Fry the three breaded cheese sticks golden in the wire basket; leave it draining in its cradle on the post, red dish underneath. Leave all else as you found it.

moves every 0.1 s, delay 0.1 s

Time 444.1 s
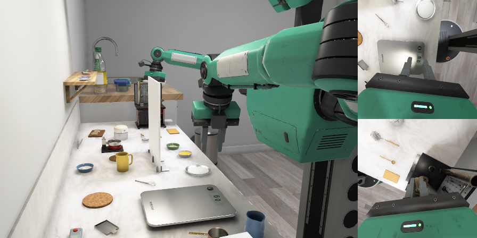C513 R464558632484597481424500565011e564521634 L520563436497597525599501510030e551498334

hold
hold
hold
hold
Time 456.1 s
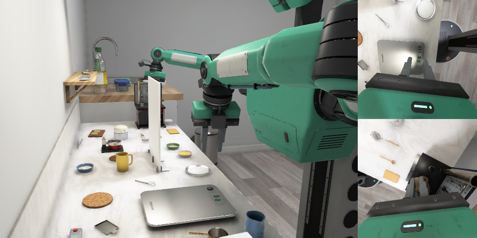C513 R464558632484597481424500565011e564521634 L520563436497597525599501510030e551498334

hold
hold
hold
hold
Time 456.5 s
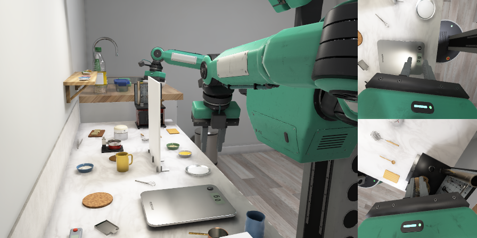C513 R464558632484597481424500565011e564521634 L520563436497597525599501510030e551498334

hold
hold
hold
hold
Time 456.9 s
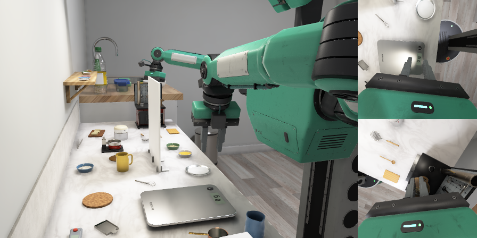C513 R464558632484597481424500565011e564521634 L520563436497597525599501510030e551498334

hold
hold
hold
hold
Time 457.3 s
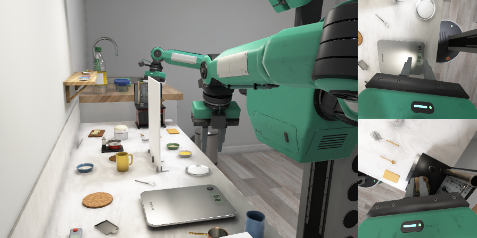C513 R464558632484597481424500565011e564521634 L520563436497597525599501510030e551498334

hold
hold
hold
hold
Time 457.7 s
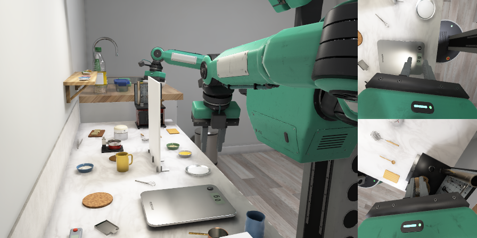C513 R464558632484597481424500565011e564521634 L520563436497597525599501510030e551498334

hold
hold
hold
hold
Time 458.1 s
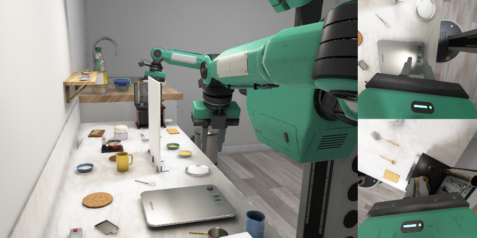C513 R464558632484597481424500565011e564521634 L520563436497597525599501510030e551498334

hold
hold
hold
hold
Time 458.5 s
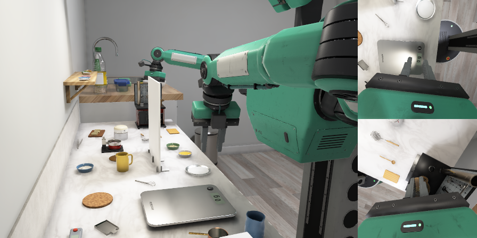C513 R464558632484597481424500565011e564521634 L520563436497597525599501510030e551498334

hold
hold
hold
hold
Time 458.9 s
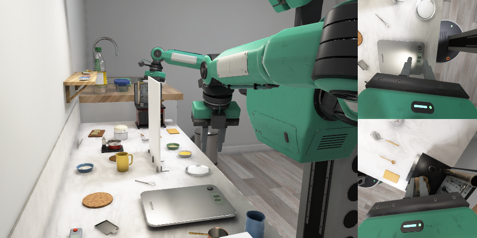C513 R464558632484597481424500565011e564521634 L520563436497597525599501510030e551498334

hold
hold
hold
hold
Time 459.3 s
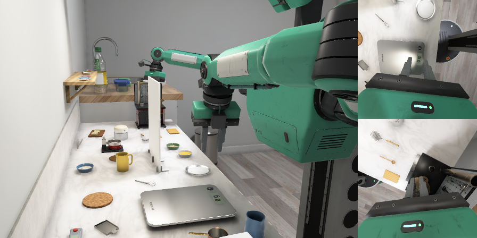C513 R464558632484597481424500565011e564521634 L520563436497597525599501510030e551498334

hold
hold
hold
hold
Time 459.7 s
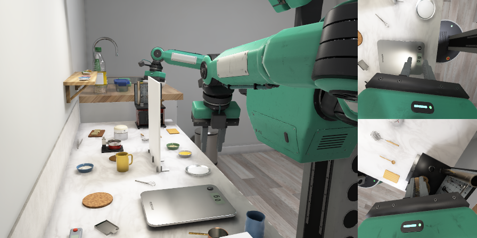C513 R464558632484597481424500565011e564521634 L520563436497597525599501510030e551498334

hold
hold
hold
hold
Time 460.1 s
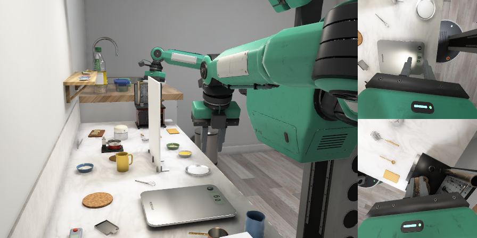C513 R464558632484597481424500565011e564521634 L520563436497597525599501510030e551498334

hold
hold
hold
hold
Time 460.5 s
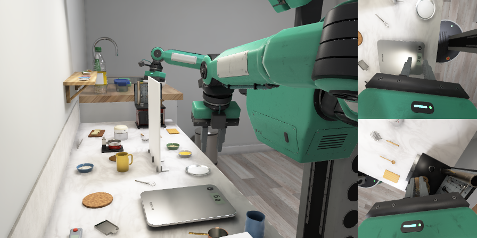C513 R464558632484597481424500565011e564521634 L520563436497597525599501510030e551498334

hold
hold
hold
hold
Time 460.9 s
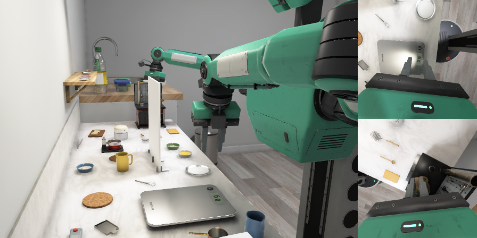C513 R464558632484597481424500565011e564521634 L520563436497597525599501510030e551498334

hold
hold
hold
hold
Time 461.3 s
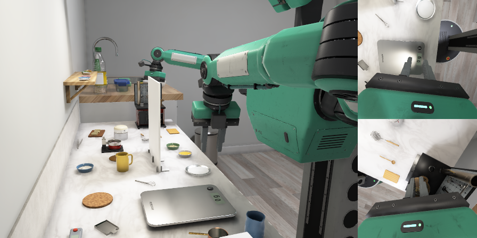C513 R464558632484597481424500565011e564521634 L520563436497597525599501510030e551498334

hold
hold
hold
hold
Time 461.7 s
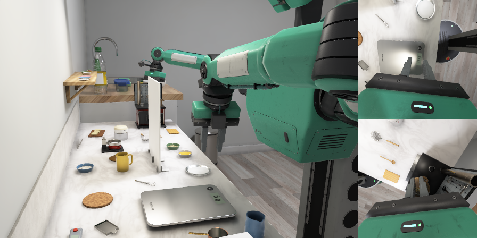C513 R464558632484597481424500565011e564521634 L520563436497597525599501510030e551498334

hold
hold
hold
hold
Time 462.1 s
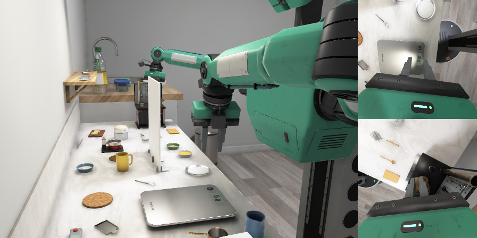C513 R464558632484597481424500565011e564521634 L520563436497597525599501510030e551498334

hold
hold
hold
hold
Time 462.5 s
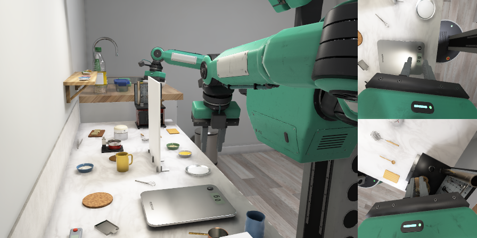C513 R464558632484597481424500565011e564521634 L520563436497597525599501510030e551498334

hold
hold
hold
hold
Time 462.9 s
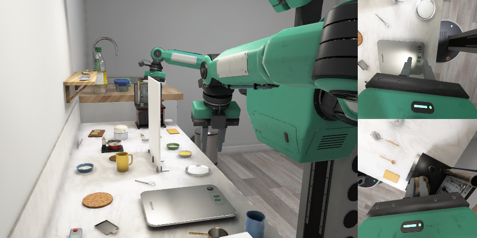C513 R464558632484597481424500565011e564521634 L520563436497597525599501510030e551498334

hold
hold
hold
hold
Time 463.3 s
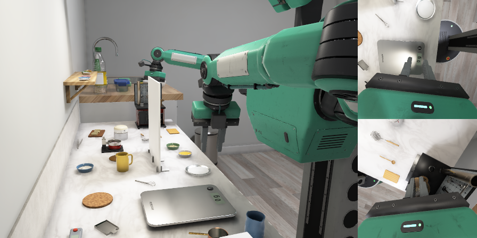C513 R464558632484597481424500565011e564521634 L520563436497597525599501510030e551498334

hold
hold
hold
hold
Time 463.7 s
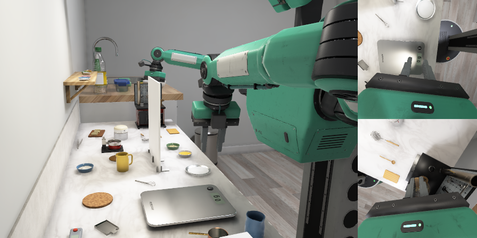C513 R464558632484597481424500565011e564521634 L520563436497597525599501510030e551498334

hold
hold
hold
hold
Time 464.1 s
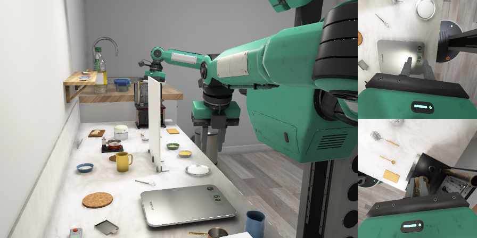C513 R464558632484597481424500565011e564521634 L520563436497597525599501510030e551498334

hold
hold
hold
hold
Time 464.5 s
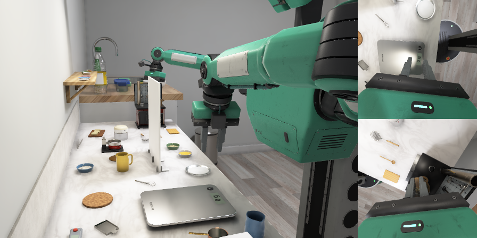C513 R464558632484597481424500565011e564521634 L520563436497597525599501510030e551498334

hold
hold
hold
hold
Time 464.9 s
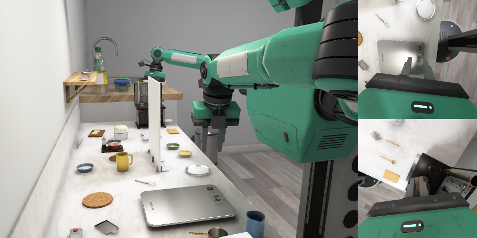C513 R464558632484597481424500565011e564521634 L520563436497597525599501510030e551498334

hold
hold
hold
hold
